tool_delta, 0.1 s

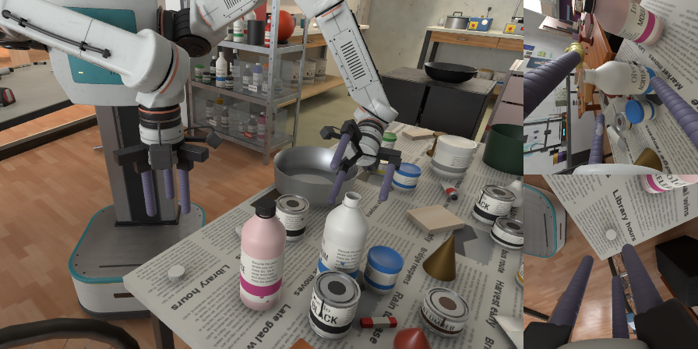R -153 345 504, 0 100 0, 94 0 -33, 52. L 195 335 574, -39 38 -84, -32 80 51, 116. Camera 1157, 2 48 88, 100 -5 0

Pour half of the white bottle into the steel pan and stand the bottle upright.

R500500500 L508485482500500500500
